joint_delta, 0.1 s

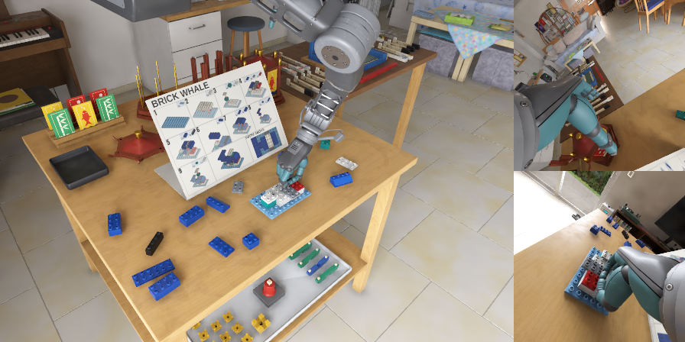R joints 46 55 -108 87 -92 69 33, 211 -361 24, -6 -1 -100, -100 -1 6, 0, tips 19 42 99, 20 55 100, 6 43 71, -10 40 63. L joints 69 17 -84 112 34 -97 88, 457 -53 377, 0 0 -100, -100 0 0, 96, tips 15 12 123, 21 -106 124, 4 -106 125, -13 -107 122. Torso joints 537. Base. Camera -417 -931 747, 51 59 -62, 76 -65 0

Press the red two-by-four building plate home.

R507525501533485490510500t500502503i500497504m500500498r500500498 L501500502501502499499500 T499 B500500500
